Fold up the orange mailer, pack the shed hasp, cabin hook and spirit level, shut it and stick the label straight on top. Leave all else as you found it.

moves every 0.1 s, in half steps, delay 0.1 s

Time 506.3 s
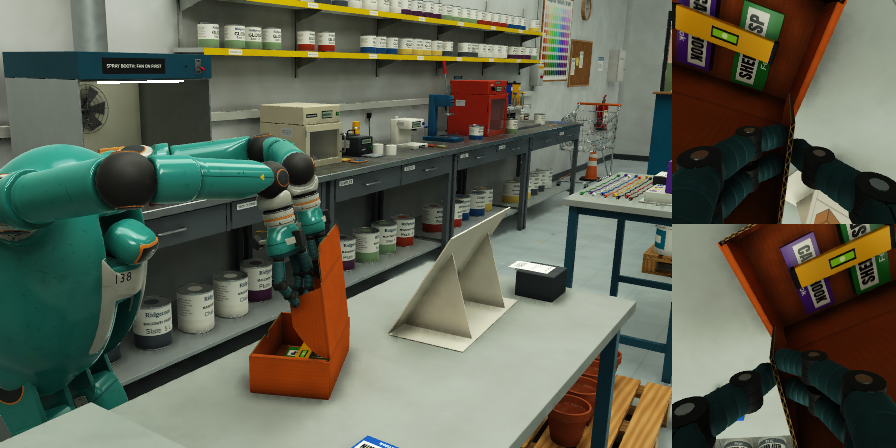C514 R481613564525596491551495586000t500488645i512501645m488505646e418546513 L493612612527596498490505599000t500510645i512496645m488494646e455556683

R460538502489492466500 L457538511495508466500i500511494e492506542
R464542501489492468500 L461542510497510466500
R465544501489492468500 L466546511497510466500
R469546500487492466500i500490495m500489496 L469548510497508464500
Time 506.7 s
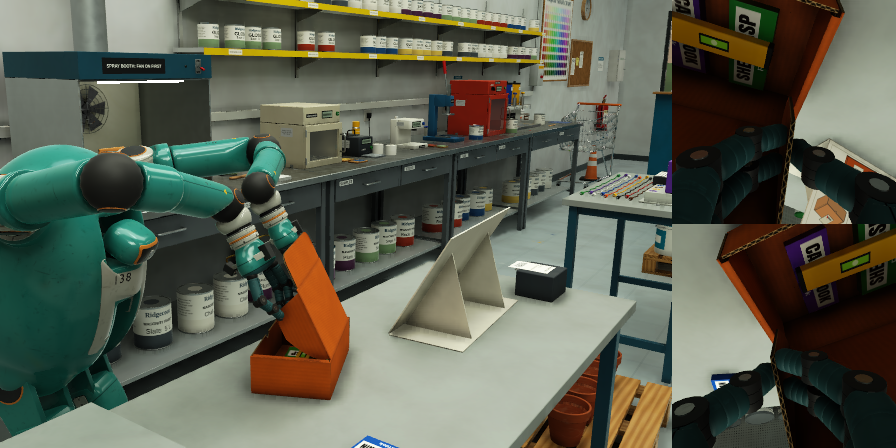C514 R473620565549586486543490589000t500488645i512501645m488505646e415546508 L485619614551586492498510599000t500509645i512496645m488494646e453557692

R474550501487492466500 L473552510497508466500
R476550501487492466500 L477554509497508466500
R482550500487494468500 L482556510499508465500
R484548501488494470500 L486554509499506467500
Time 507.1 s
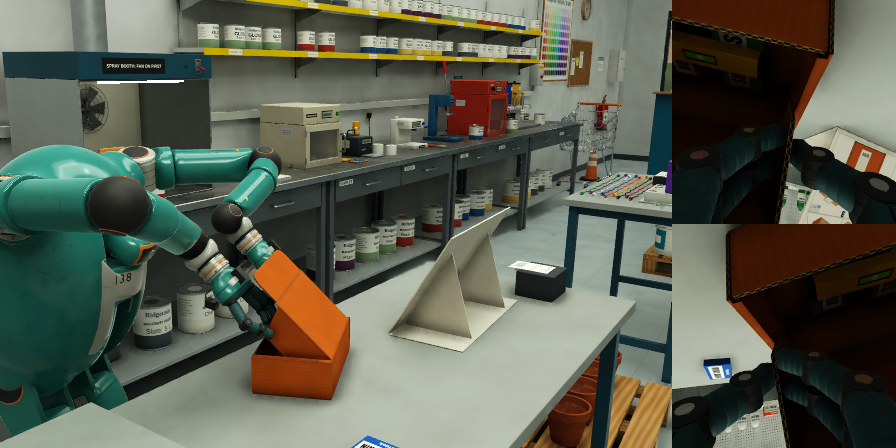C514 R467631565571568482535488593000t500488645i512502645m488505646e417555508 L480628616572568486507512599000t500509645i512495645m488493646e453566694

R492528502492496481500 L493536506498504480500
L498518502t500486493i500512493
Ri500489494m500491496 L500508502502500500500
R500500500500500500500
